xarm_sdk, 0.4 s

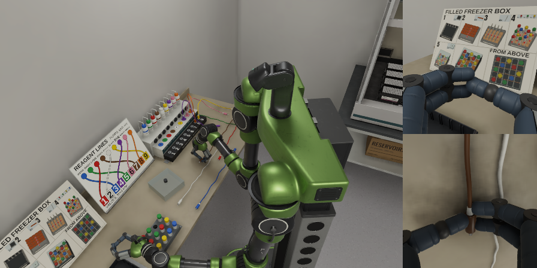R 318 -504 809, -4 17 -99, -86 49 11, 3, tips 0 -10 124, 12 10 130, -12 11 131. L 689 91 953, 100 -9 -2, -9 -99 -7, 0, tips 0 5 128, 12 -4 131, -12 -4 131. Base. Camera 234 731 2121, 4 -75 -67, -100 1 -7
right.set_servo_cartesian([317.9, -503.8, 809.0, 173.4, 7.2, -120.4])
right.set_gripper_position(23)
right.move_thumb(0.0, -9.9, 124.0)
right.move_index(11.5, 9.8, 129.8)
right.move_middle(-11.5, 11.3, 131.0)
left.set_servo_cartesian([689.4, 91.2, 952.9, -104.0, -85.6, -81.2])
left.set_gripper_position(0)
left.move_thumb(0.0, 4.7, 128.0)
left.move_index(11.5, -3.5, 130.7)
left.move_middle(-11.5, -3.5, 130.6)
base.move(0.0, 0.0, 0.0)

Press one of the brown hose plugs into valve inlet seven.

right.set_servo_cartesian([318.1, -503.2, 837.9, 173.4, 7.2, -120.4])
right.set_gripper_position(0)
right.move_thumb(0.0, 6.7, 112.2)
right.move_index(11.5, -7.2, 119.4)
right.move_middle(-11.5, -7.4, 119.0)
left.set_servo_cartesian([689.3, 91.5, 952.7, -103.8, -85.7, -81.3])
left.move_thumb(0.0, 5.7, 127.8)
left.move_index(11.5, -2.8, 130.3)
left.move_middle(-11.5, -2.9, 130.3)
base.move(0.0, -0.1, 0.0)
